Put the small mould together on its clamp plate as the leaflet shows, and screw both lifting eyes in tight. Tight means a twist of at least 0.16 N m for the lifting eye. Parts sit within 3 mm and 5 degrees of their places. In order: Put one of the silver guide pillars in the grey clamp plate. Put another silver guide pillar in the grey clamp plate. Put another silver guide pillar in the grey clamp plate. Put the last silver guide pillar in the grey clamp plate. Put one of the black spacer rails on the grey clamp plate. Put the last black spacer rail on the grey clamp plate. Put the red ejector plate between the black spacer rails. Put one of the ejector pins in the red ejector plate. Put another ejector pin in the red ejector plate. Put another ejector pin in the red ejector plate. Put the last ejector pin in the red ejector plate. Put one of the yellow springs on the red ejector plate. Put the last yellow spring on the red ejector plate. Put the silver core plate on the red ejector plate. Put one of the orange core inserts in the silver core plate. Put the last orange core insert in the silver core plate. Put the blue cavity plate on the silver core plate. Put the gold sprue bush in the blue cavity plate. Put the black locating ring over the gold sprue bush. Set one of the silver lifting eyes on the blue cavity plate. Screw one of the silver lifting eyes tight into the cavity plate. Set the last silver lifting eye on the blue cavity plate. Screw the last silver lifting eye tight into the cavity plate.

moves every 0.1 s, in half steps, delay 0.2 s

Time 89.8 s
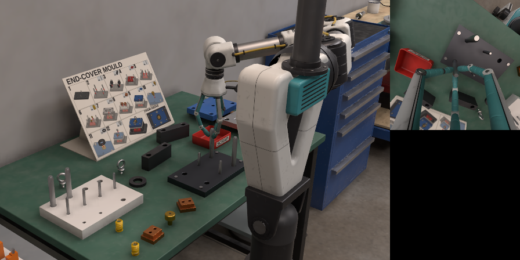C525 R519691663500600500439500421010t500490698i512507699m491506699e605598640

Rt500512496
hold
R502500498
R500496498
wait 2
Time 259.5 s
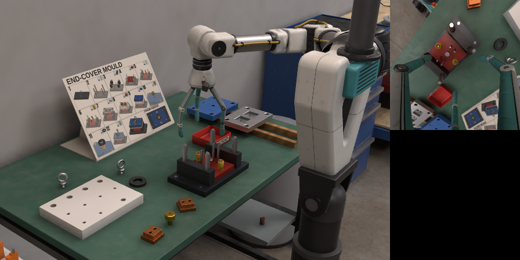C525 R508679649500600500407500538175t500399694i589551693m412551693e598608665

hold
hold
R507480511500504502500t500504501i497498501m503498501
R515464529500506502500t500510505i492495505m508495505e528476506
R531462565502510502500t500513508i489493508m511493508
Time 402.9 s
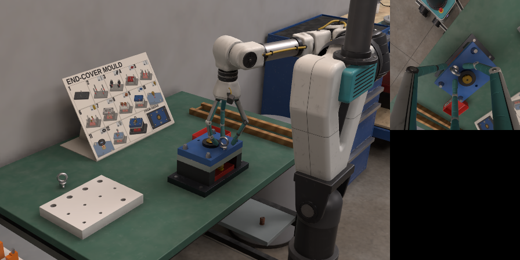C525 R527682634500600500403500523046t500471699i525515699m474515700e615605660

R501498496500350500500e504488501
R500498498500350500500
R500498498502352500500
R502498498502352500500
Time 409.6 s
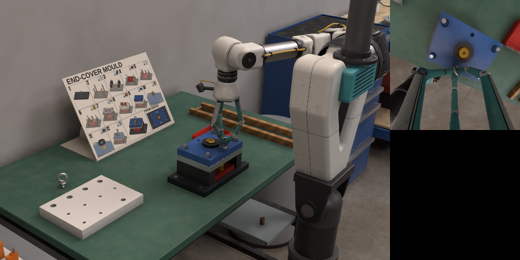C525 R527683633501600499568500573000t500493698i504502697m497501696e615608659

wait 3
Ri486492493m515493494
Rt500503498i495498497m505498498
Rt500487501i511507501m489508502
Rt500478502i521512502m479514503
Rt500478503i522513503m479514503
R499498496t500489501i512507501m486509501
Rt500498500m496502500
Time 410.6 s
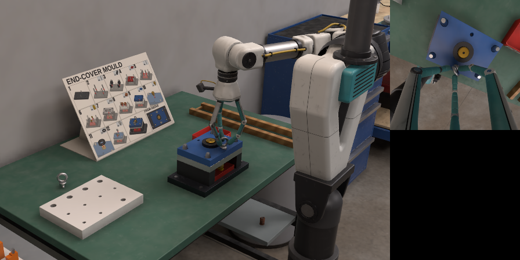C525 R527683634501600499568500573032t500476699i519511699m482511699e615608659

hold
R499498496500490500500
R500496498500450500500
R500496500500406500500
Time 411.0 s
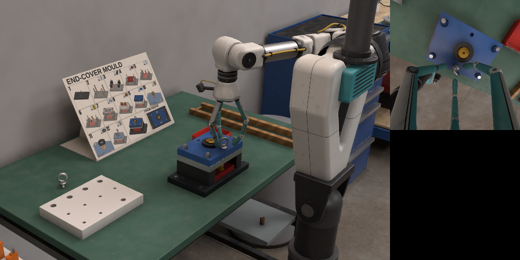C525 R527683634501600499567500574047t500470700i526515699m474515699e615608659

R500496500500374500500
R500496498500360500500e502488502
R500496498500356500500
R499496496500354500500
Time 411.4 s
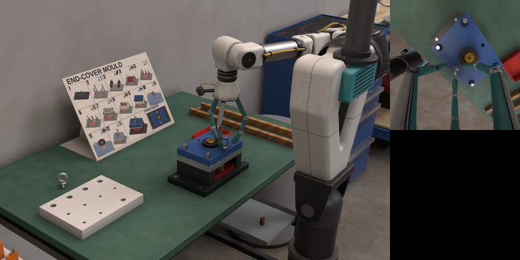C525 R527683634501600500513500599047t500470700i526515699m474515699e614608659

R501498496500354500500
R501498496500354500500
R502498498500354500500e511488502
R500498498500354500500
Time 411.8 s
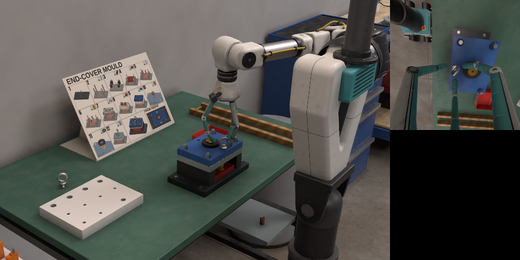C525 R527683634501600500435500576047t500470700i526515699m474515699e614607660

R500498498500354500500
R499498496500354500500
R501496496500354500500e506488501
R501496496500354500500
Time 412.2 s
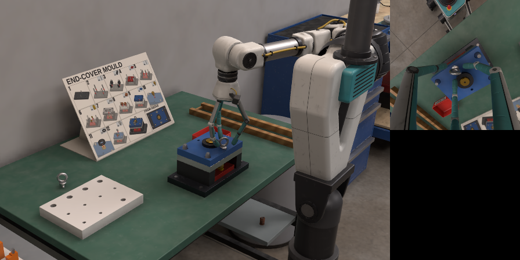C525 R527683634500600500400500503047t500470700i526515699m474515699e614605660

R502496498500354500500
R500498498500354500500
R500498498500354500500
R499498496500354500500e504488501
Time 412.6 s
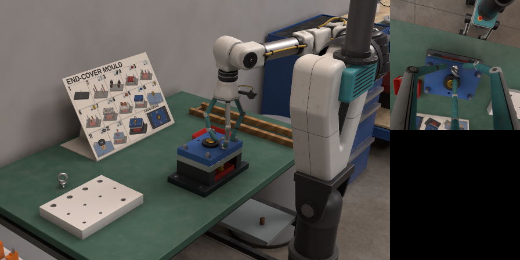C525 R527682634499600500431500428047t500470700i526515699m474515699e615604660

R501498496500354500500
R501498496500354500500
R502498498500354500500
R500498498500354500500
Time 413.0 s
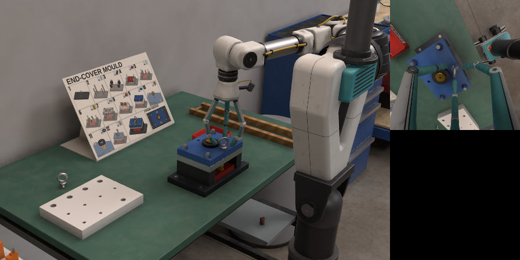C525 R527683634500600499507499400047t500470700i526515699m474515699e615602660

R500498498500354500500e502488502
R499498496500354502500
R500496498500354502500
R501496496500364500500
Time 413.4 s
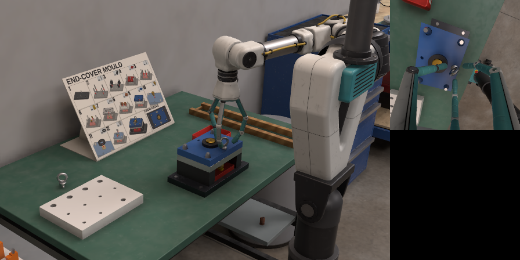C525 R527683634500600499579499438047t500470700i526515699m474515699e614601660

R500496498500404500500
hold
hold
R501498496
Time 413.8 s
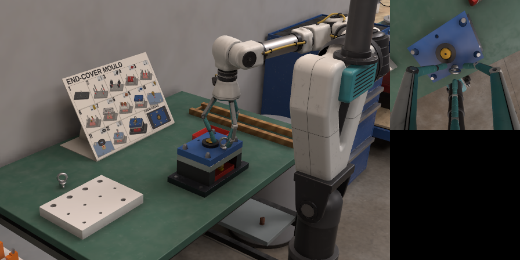C525 R527683634500600499600499495047t500470700i526515699m474515699e614600660

hold
hold
hold
hold
R502498498
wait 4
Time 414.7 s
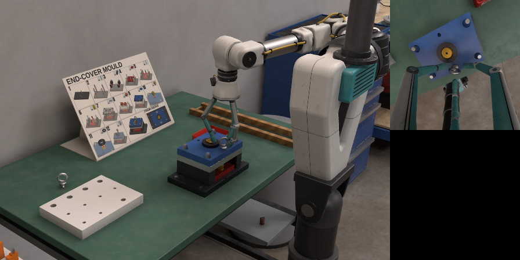C525 R527683634500600499600500496047t500470700i526515699m474515699e614600660

R500496498t500503500i498499500m502499500
Rt500509500i493496500m507496500
Rt500512500i490494500m510494500
Rt500512500i490494500m510494500
Rt500501499i499500500m501500499
Rt500505497i497499498m503498498
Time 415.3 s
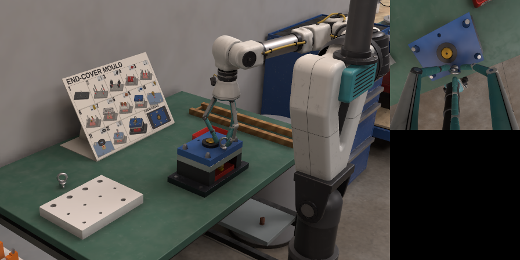C525 R527682634500600499600500496026t500480700i516509699m484509699e614600660

R503498495t500510496i491495496m510495496
Rt500516494i484490493m517490493
Rt500515495i487492495
Rt500516495i489495496m511494496
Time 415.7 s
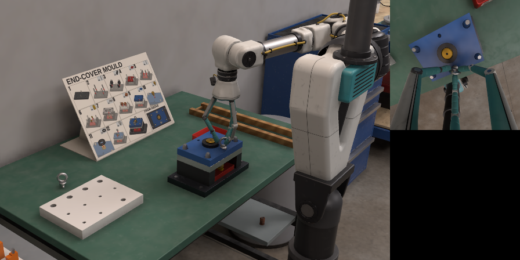C525 R527682634500600499600500496010t500484698i508504695m493504695e614600660

R505496493500506500500t500513497i492499498m511493496
R503496493500542500500t500511498i491498498
R503496493502584500500t500510497i490497497m511494496
R503496493502616500500t500511497i489497497m512493496e508498500
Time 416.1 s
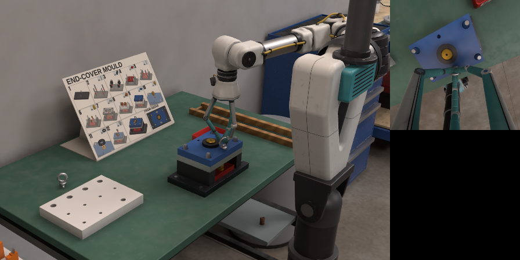C525 R527683635500600499600500490000t500492696i506500694m495503695e614600660

R503496493500630500500t500511497i487497496
R501496494500634500500m511492495
R501496494500636500500t500512496i485497495m512492494
R501496494500636500500m512491494
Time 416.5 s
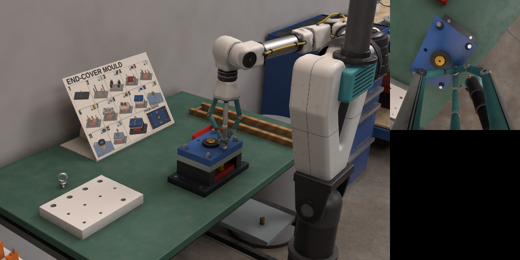C525 R527683635500600499571500430000t500493697i506499695m496503696e615601660

R501496494500638500500t500512496
R499496494500638500500i486496495m513491494e506504499
R499496494500638500500
R499496494500636500500t500512496i485496495
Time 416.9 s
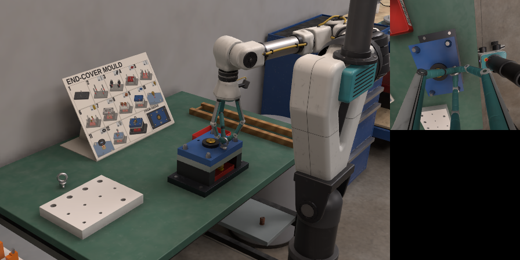C525 R527683634500600499501500400000t500494697i506499695m496504696e615602660

R497498495500636500500m513490494
R497498495502636500500i485495495
R497496495502636500500t500513495m514490493e504504499
R497496497502636500500i484495494
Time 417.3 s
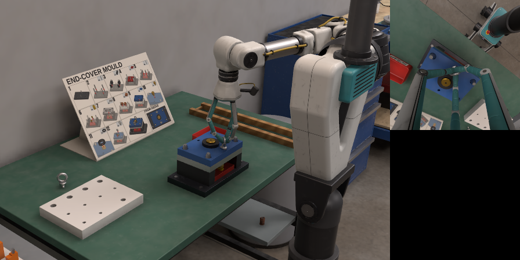C525 R528683634500600500431500428000t500494698i506499696m497503697e615604660

R497496497500636502500
R498496498500636502500
R498496498500636502500
R498498498500636500500e504502499
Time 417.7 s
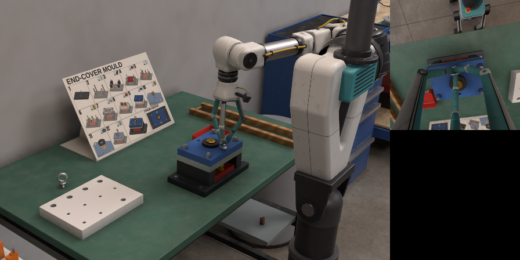C525 R527683634500600500401500487000t500494697i506499696m497503697e614604660

R498496500500636500500
R500496500502636500500
R500496500502636500500
R500498500502636500500
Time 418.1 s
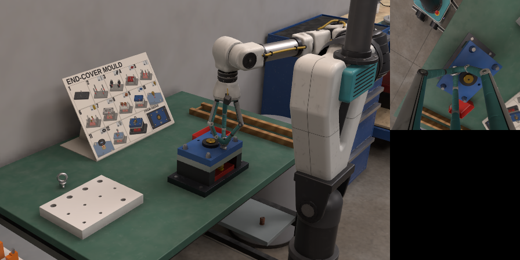C525 R527683634500600500426500568000t500494697i506499696m497503697e614606660

R502498500500636500500e508504498
R502496500500636500500
R502496500500636500500m513489493
R504498499500636500500
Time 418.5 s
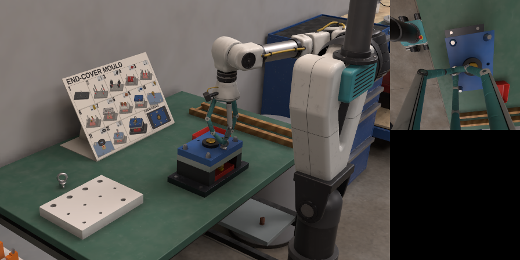C525 R527683634500600500495500600000t500495697i506499696m498504697e614607659

R504498499502630500500
R504498499502594500500
hold
hold
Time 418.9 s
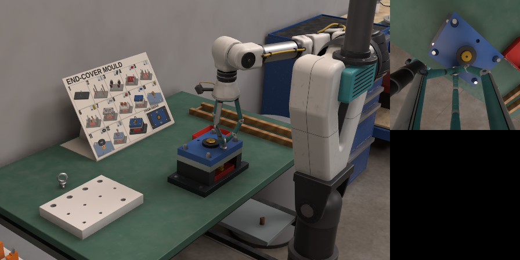C525 R527683634500600500562500579000t500494697i506499696m498503697e615609659

R505496497500506500500
hold
hold
hold
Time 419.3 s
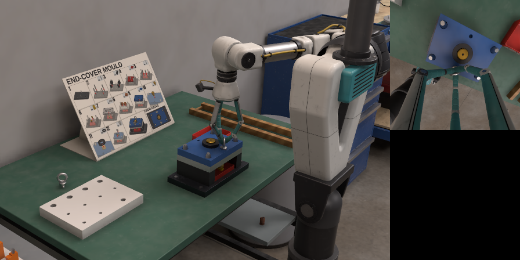C525 R527683634500600500569500573000t500494697i506499696m498503697e615609659

R501498496
hold
hold
hold
R501498496500500500500
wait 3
Rt500509497i489496496m509493495
Rt500503499i497499499m503498499
Rt500499500i501500500m499500500
Rt500499500i501501500m499500500
Rt500499500i501501500m498500500
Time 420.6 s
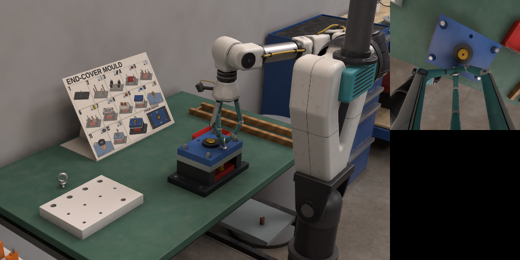C525 R527683634500600500569500573001t500492698i508499696m497505697e615609659

Rt500498500i502502500m498501500
R500496498t500493500i506506501m492504500
Rt500484500i514512502m486507501
Rt500479501i520518503m483508502
Rt500487501i519517502m487506502
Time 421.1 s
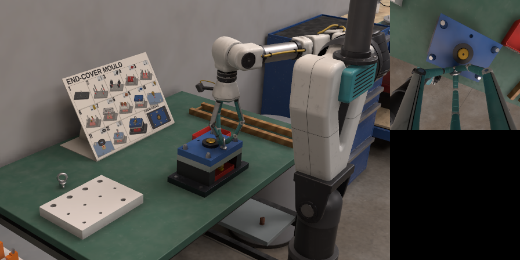C525 R527683634500600499569500573019t500483698i515505697m488509698e614609659

Ri506505501
Ri497498500
Ri494496500
Rm499500500
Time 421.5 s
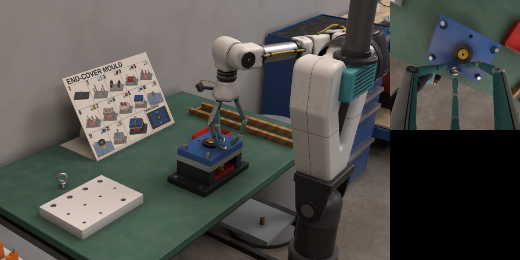C525 R527683634500600500569500573048t500470699i529517699m476514699e614609659

R501498496500490500500
R503498497500452500500i500499500
R505498497500410500500
R503496497502380500500
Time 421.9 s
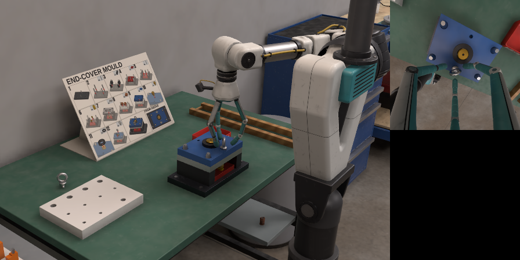C525 R527683634500600499563500578046t500470699i526515699m475514699e614609659

R502496498502368500500
R502496498500366500500e502486502
R500498498500364500500
R502498498500364500500
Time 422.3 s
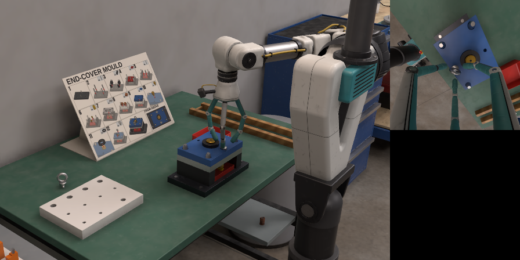C525 R527683634500600500497500600046t500470699i526515699m475514699e615609659

R501498496500364500500
R499496496500364500500
R499498496500364500500e504488501
R500498498500364500500
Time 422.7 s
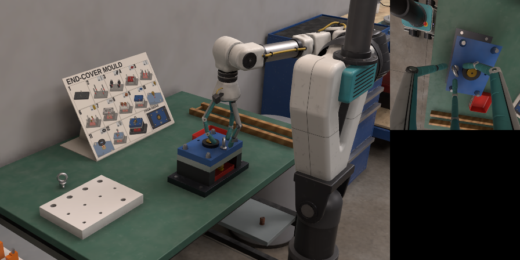C525 R527683634500600500428500569046t500470699i526515699m475514699e615607659

R502498498500364500500
R502498498500364500500
R501498496502364500500
R499498496502364500500e502488502
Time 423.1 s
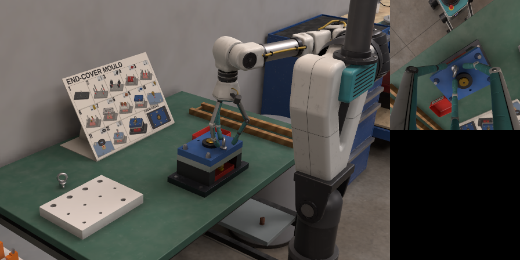C525 R527683634500600500400500499046t500470699i526515699m475514699e615606660

R499496496500364500500
R500496498500364500500
R502498498500364500500
R502498498500364500500
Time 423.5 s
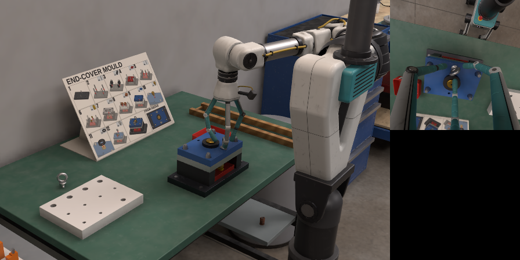C525 R527683634500600500430500429046t500470699i526515699m475514699e615604660

R501498496500364500500
R499498496500364500500e504490501
R499498496500374500500
R500498498500412500500
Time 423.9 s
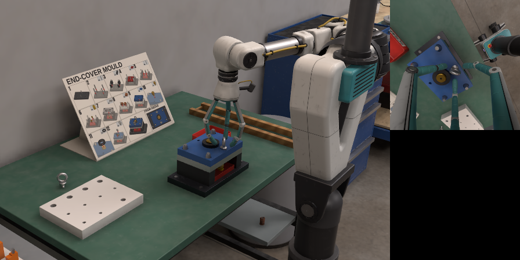C525 R527683634500600499500499400046t500470699i526515699m475514699e615603660

hold
hold
hold
R501496496502498500500
